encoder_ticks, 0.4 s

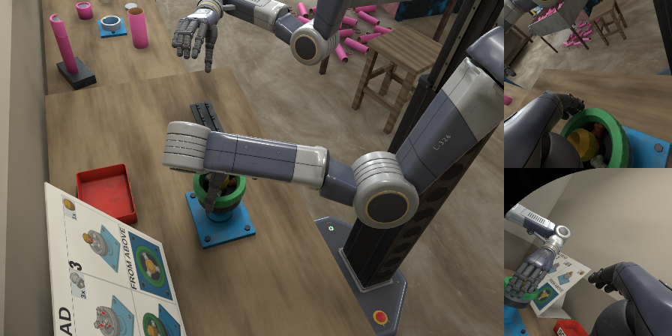R joints 46 15 11 74 82 -115 -86, 390 -291 213, 31 69 -65, 43 51 74, 96, tips 15 -12 123, 21 106 124, 4 106 125, -13 107 122, -28 104 102. L joints -3 34 -26 62 51 -100 -98, 424 -2 118, 0 0 -100, 60 80 0, 96, tips 15 21 118, 21 -114 119, 4 -115 121, -13 -116 117, -28 -112 97. Torso joints 727. Base. Camera 578 496 761, -26 -61 -75, -94 33 6
2572,2213,2169,2889,2978,735,1069,96,15,-12,123,21,106,124,4,106,125,-13,107,122,-28,104,102,2017,2437,1757,2753,2623,914,936,96,15,21,118,21,-114,119,4,-115,121,-13,-116,117,-28,-112,97,727,0,0,2048

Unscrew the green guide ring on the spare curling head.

2572,2213,2169,2890,2979,734,1069,96,15,-12,123,21,106,124,4,106,125,-13,107,122,-28,104,102,1916,2608,1641,2507,2643,788,529,96,15,21,118,21,-115,119,4,-115,121,-13,-116,116,-28,-112,96,727,0,0,2048
